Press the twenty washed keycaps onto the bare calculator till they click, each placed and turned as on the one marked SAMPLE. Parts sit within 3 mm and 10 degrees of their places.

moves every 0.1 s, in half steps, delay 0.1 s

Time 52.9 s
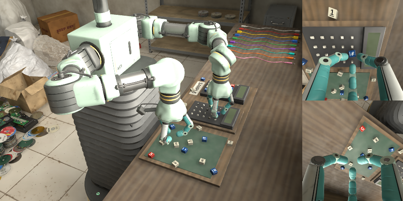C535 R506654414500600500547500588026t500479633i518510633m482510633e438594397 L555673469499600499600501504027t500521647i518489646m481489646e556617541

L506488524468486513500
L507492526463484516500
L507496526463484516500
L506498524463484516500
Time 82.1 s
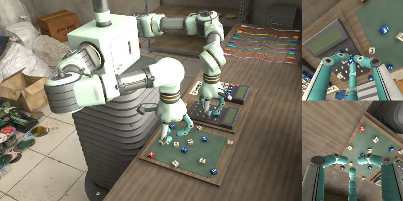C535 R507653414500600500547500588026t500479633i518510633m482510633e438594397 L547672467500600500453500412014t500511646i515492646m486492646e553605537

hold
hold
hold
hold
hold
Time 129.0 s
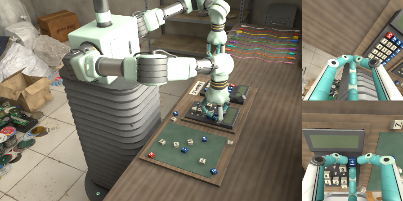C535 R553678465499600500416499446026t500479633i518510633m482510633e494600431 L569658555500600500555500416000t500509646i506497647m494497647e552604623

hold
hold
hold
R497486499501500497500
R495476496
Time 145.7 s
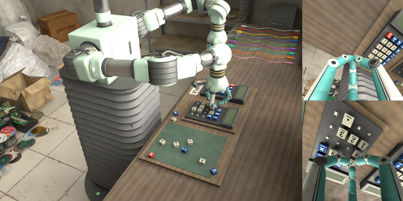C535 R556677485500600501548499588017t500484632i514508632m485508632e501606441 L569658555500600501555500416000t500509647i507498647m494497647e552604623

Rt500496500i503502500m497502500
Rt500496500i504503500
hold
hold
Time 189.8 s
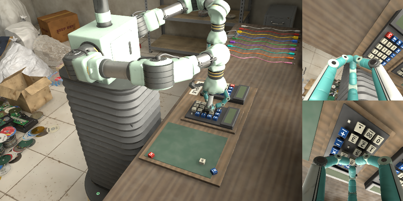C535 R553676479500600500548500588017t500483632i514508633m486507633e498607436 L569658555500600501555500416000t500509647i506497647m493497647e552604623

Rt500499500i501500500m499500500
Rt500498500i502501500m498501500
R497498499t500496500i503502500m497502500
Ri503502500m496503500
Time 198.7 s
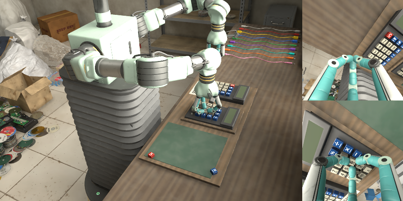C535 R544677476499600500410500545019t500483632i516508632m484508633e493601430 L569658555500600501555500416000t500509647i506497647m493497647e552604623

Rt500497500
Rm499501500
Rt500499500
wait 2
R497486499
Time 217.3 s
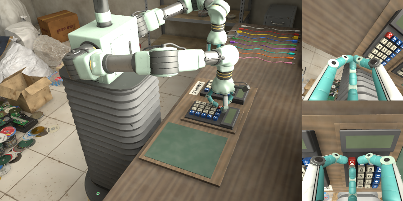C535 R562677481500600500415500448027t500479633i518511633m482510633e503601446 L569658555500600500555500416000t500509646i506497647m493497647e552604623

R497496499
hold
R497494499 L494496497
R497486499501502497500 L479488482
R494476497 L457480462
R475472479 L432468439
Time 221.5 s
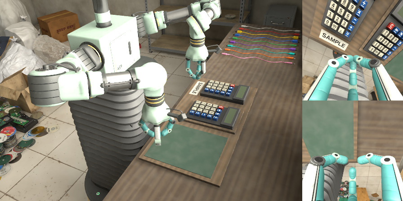C535 R495658418500600500414500448027t500479632i519511632m482510633e428589398 L540659508500600501555501416000t500509646i506497647m493497647e563603574

L498580392
L499564423
L498546458
L500528487
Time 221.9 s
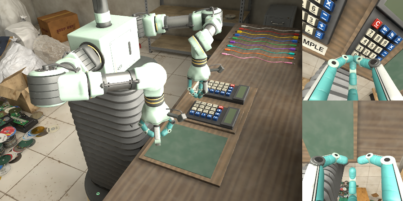C535 R495658418500600500414500448027t500479632i519511632m482510633e428589398 L540671493500600501555500416000t500509646i506497647m493497647e562610560

L498524501
L499538503
L499550503
L499522503
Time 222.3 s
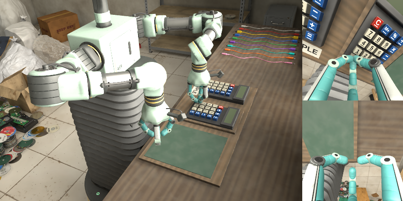C535 R495658419501600500414500448027t500479632i519511632m482510633e428589398 L539674493501600500555499416000t500508646i506497646m494497646e562613560

L499496503t500489494i485508491m515509491
L499486503t500480488i475514481m525514481
L503480501t500476485i471516475m530517475
L520480491i471516475
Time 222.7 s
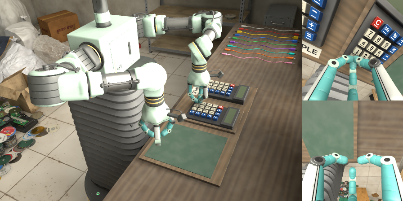C535 R495659418500600500414500448027t500479632i519511632m482510633e428589398 L540674493500600500555500416000t500507645i505498646m495498646e562612559

L535486485
L534498486
L522510490t500477485m530516475
L510534497i470516476m530517475
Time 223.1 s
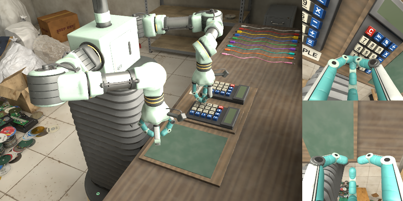C535 R495658418500600500414500448027t500479632i519511632m482510633e428589398 L545673490500600500555500416000t500507645i505498646m495498646e562611559

L503548501i470516475
L499520503t500483490i477513482m523514482
L499496503t500489494i484509489m515510489
L499486503i484508490m515509490
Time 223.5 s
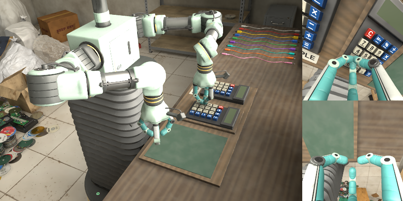C535 R494658419501600500414500448027t500479632i519511632m482510633e428589398 L545674490501600500555499416000t500507646i506498646m495498646e562612558

L503480501t500480488i474514480m525514480
L519480492t500476484i470516474m530517474
L534486484
L534498484t500477485i471516475
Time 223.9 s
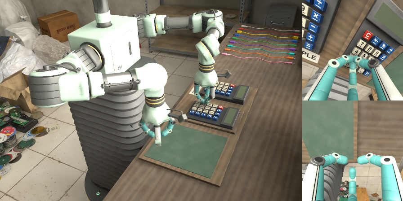C535 R495658418500600500414500448027t500479632i519511632m482510633e428589398 L548672489500600500555500416000t500507646i505498646m495498646e562610558

L522510490i470516475m530517474
L510534497
L503548501t500477485
L499522503t500479487i474515478m527515478
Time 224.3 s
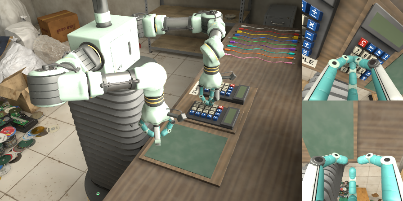C535 R495658419501600500414500448027t500479632i519511632m482510633e428589398 L550674487501600500555499416000t500507646i505498646m495498646e561612557

L502496504t500486492i481511486m520512486
L501486502
R503500501 L504482500t500477485i472516475m529516475
L520482491t500477484i471516474m530517473
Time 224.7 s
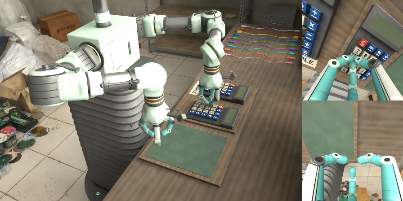C535 R495659418500600500414500448027t500479632i519511632m482510633e428589398 L551674487500600500555500416000t500507646i505498646m495498647e561611557

L534486484
L533496484t500476485i470516475m530517474
L520510491
L508534498t500477485
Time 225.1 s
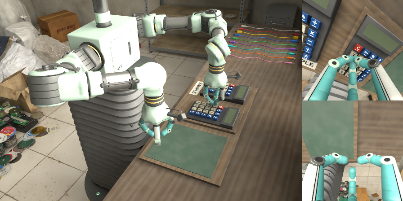C535 R495658419500600500414500448027t500479632i519511632m482510633e428589398 L556673484500600500555500416000t500506646i505498646m495498646e561610555

L503550501
L499522503t500483489i477513482m524514482
L500496504t500489493i484509489m516510489
L502486504t500482488i476514481m524514481
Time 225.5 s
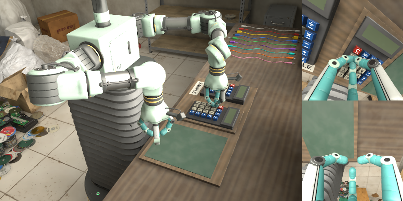C535 R495658419501600500414500448027t500479632i519511632m482510633e428589398 L556674484501600500554500416000t500508646i506498646m495498646e561611554

L504482500t500477484i471516474m529517474
L520482491m530517474
L534486484
L533496484t500476485i470516475m530517474
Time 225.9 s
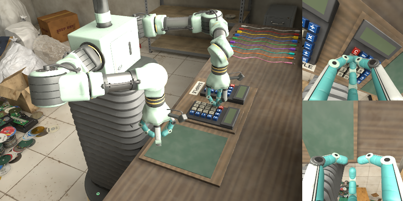C535 R495658418500600500414500448027t500479632i519511632m482510633e428589398 L559672483500600500555500416000t500507646i505498646m495498646e560609553

L522510490
L510534497
L504550503i470516474
L500522504t500482488i477513481m524514481
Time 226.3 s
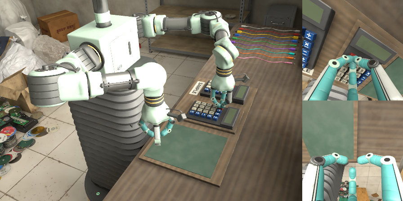C535 R495658419500600500414500448027t500479632i519511632m482510633e428589398 L561674481500600500555499416000t500506646i505498646m495498646e560611552

L498498505t500477484i471516474m529517474
L500486504
L500482504m530516474
L497480504
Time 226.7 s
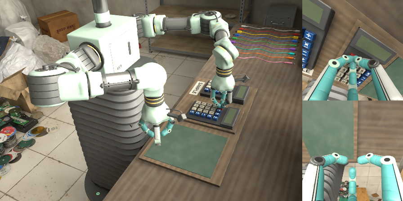C535 R495659418500600500414500448027t500479632i519511632m482510633e428589398 L562673481500600500555500416000t500507646i505498646m495498646e560610552

L496484505m530517474
Li470516475
hold
hold
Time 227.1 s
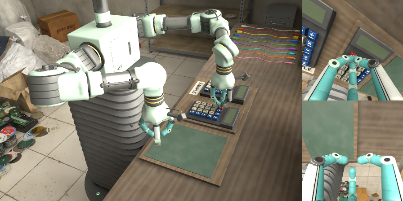C535 R495658419501600500414500448027t500479632i519511632m482510633e428589398 L561672481500600500555500416000t500507646i505498646m495498646e560609552

Li470516474
Lt500479486i473515477m527515477
Lt500486491i481511485m520512485
L500498504t500492495i489507492m512507492
Lt500499499i497502498m504503498
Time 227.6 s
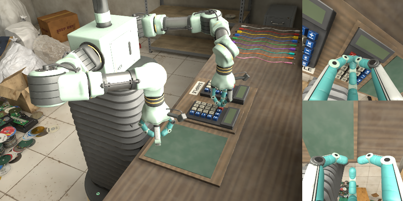C535 R495658419500600500414500448027t500479632i519511632m482510633e428589398 L562672481500600500555500416000t500508646i506498646m495498647e560609552

L500498504
Lm504503497
Lt500497498m504503497
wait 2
L488496482
L478498464500498500500e486512458
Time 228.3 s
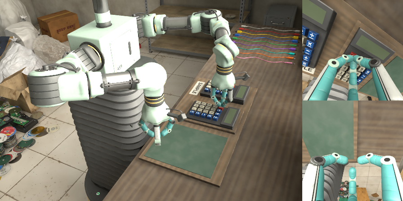C535 R495658419500600500414500448027t500479632i519511632m482510633e428589398 L562672481500600500555500416000t500509646i507498647m494498647e560609552

L475502463
L483514477
L494536494
L498548501
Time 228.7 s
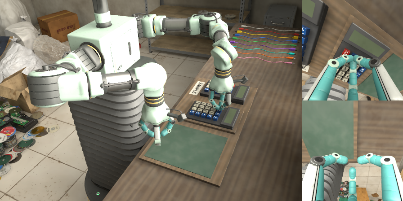C535 R495658418500600500414500448027t500479632i519511632m482510633e428589398 L559674476500600500555500417000t500509646i506498646m494498646e558611546

L500522504
L500496504t500488494i486508491m515508491
L502486504t500479488i475513481m525514481
L498480505t500475485i471516475m530516475
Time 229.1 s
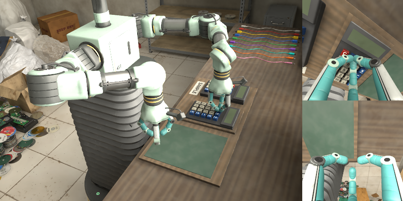C535 R495658419500600500414500448027t500479632i519511632m482510633e428589398 L559674476500600500555500417000t500508646i506499646m495498646e558611546

L479480516t500476485i471516475
L457484526
L459496525
L475510516m529517475
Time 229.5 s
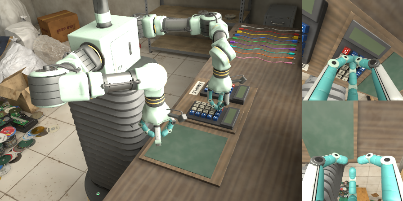C535 R495658419500600500414500448027t500479632i519511632m482510633e428589398 L555672478500600500555500417000t500507646i505498646m495498646e559610549

L490536508
L497552504t500476485i470516475m530517474
L499522503t500482490i477513483m524513482
L499496503t500477485i471516475m529516475
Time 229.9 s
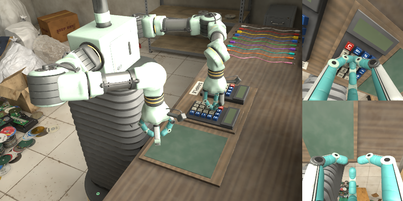C535 R495658419501600500414500448027t500479632i519511632m482510633e428589398 L553674479501600499555499417000t500507646i506498646m496498646e559612549

L499486503
L496480505i470516475m530517475
L476480515
L459484525m530517474
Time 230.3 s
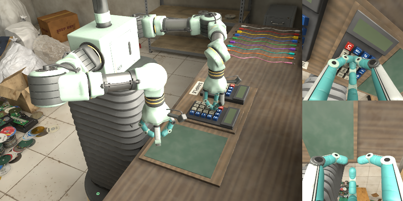C535 R495659418500600500414500448027t500479632i519511632m482510633e428589398 L553673479500600500555500417000t500507646i505498646m495498646e559610549

L459496525
L475510516
L490536508
L497550504
